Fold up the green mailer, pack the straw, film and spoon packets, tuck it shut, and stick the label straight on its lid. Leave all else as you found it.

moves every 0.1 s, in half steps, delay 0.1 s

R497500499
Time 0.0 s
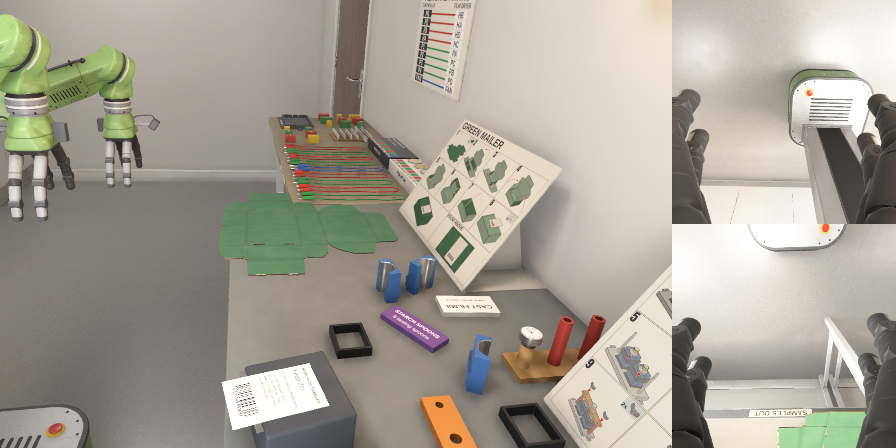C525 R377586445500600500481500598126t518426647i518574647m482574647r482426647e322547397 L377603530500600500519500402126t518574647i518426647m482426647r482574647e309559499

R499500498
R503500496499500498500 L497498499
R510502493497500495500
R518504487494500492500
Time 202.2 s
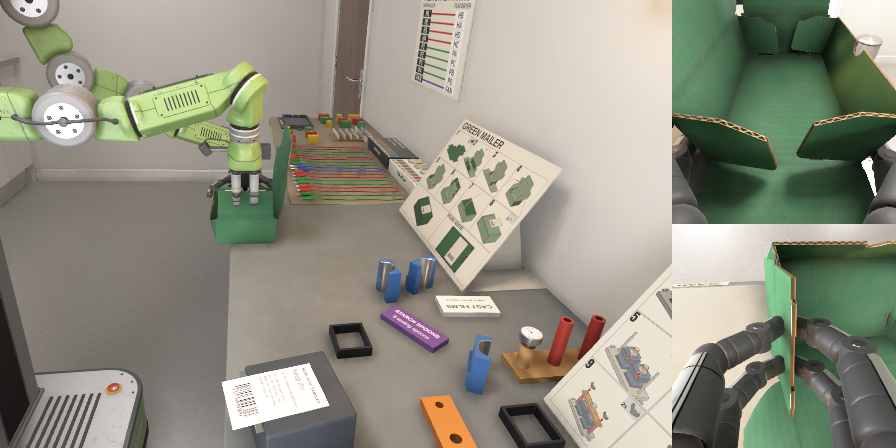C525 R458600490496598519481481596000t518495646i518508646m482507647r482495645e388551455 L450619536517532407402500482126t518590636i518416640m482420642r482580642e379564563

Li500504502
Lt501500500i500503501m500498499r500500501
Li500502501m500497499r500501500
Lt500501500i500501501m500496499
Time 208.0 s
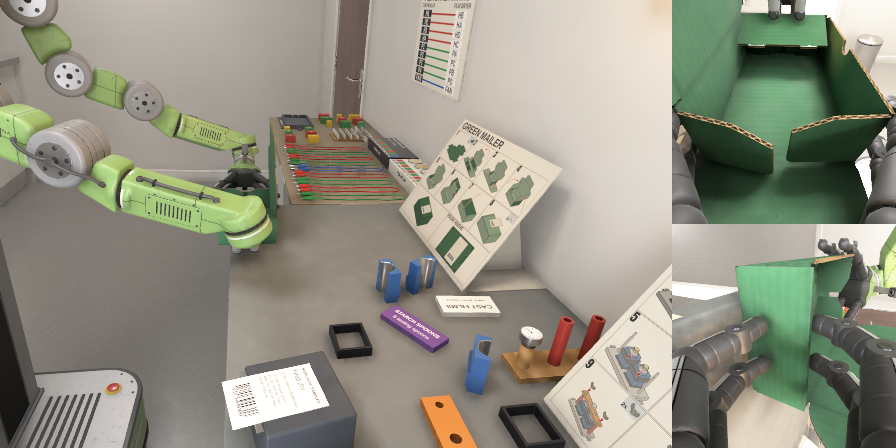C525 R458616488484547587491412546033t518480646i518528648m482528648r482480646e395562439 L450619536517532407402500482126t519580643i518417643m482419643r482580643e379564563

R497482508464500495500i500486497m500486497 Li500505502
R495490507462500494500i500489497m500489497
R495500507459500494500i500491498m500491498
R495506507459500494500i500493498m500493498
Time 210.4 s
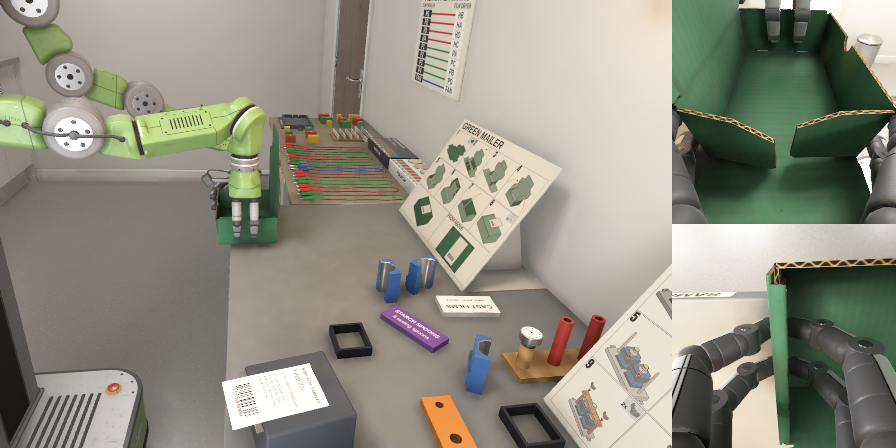C525 R458619490500600499481501598003t518488643i518508643m482508643r482489644e387557459 L450620536517532407402500482126t519581643i518420643m482419643r482580643e378564563

Lt500499501
hold
Li500500501
hold
Lt499498500
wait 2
Lt500499500
Li500502501
Rt500516492i500478487m500477487r500526485
R497502499t500507497i500490495m500490495r500512495 Lt501500501
R497508499t500499500i500500501m500500501r500500501
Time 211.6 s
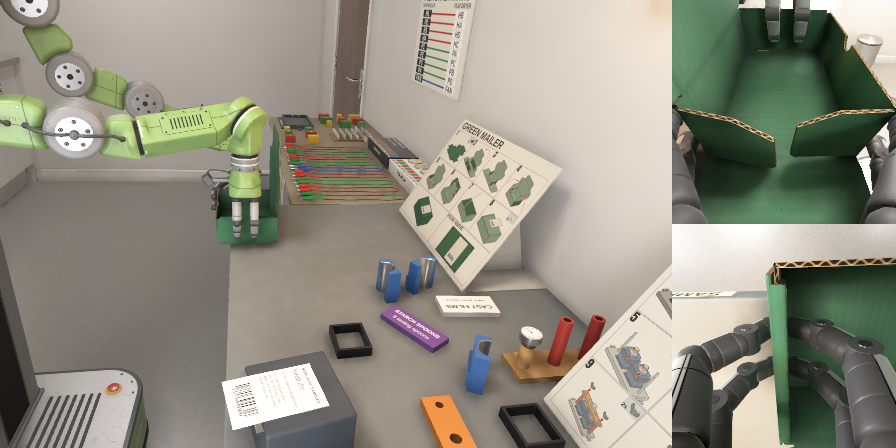C525 R458619490500600499481501598004t518488643i518508643m482508643r482489644e387558459 L450620536517532407402500482126t518579643i518419643m482419643r482581643e378564563

Rt500499500i500501500m500501500r500499500
R499502498t500499500i500501500m500501500r500499500
Rt500499499i500502499m500502499r500499499 Li500502501
Rt500497500i500503500m500503500r500498500 Lt500499500
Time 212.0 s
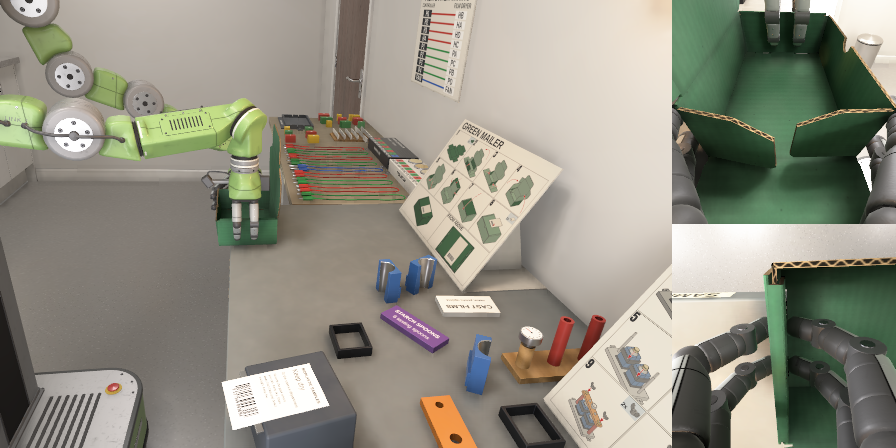C525 R458620490500600499481501598008t518486644i518510644m482510644r482486645e387558459 L450619536517532407402500482126t519580643i518419643m482419643r482580643e378564563

Rr500498500
Rt500499500
Rt500499501i500506501m500505501r500497501
R496496497t500497502i500508502m500507502r500495501 Lt500501500i500502500
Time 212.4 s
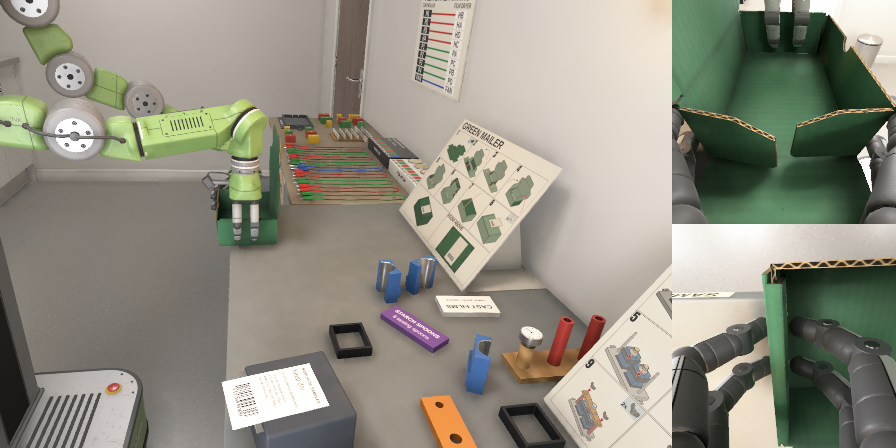C525 R458620490500600499481501598013t518483644i518512643m482512644r482484645e387558459 L450620536517532407402500482126t519580643i518420643m482419643r482580643e378564563

R499468498t500496502i500507502m500507502r500495501 Li500501500
R502432499500498500500t500498502i500503502m500503502r500499501 Li500499500
R505420497495496498500t500502501i500498501m500498501r500502501 Li500498499
R506436495486496498500t500504501i500497501r500503501
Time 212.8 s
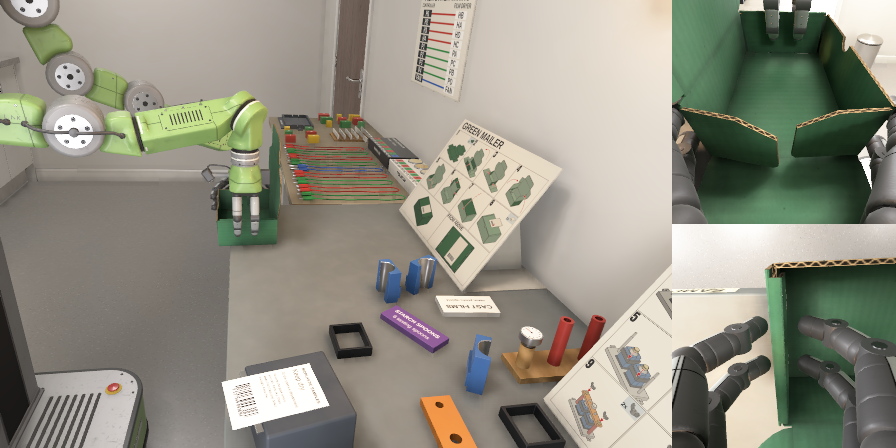C525 R459612490500600499481501598024t518480646i518520646m482519646r482480646e388554459 L450620536517532407402500482126t519581643i518420643m482419643r482580643e378564563

R504462496t500505500i500496500m500496500r500504500
R501484497493500499500t500505500i500496500m500496500r500505500
Rt500505500i500495500m500496500r500505500
R499498498500500500500t500505500i500496500m500496500r500504500
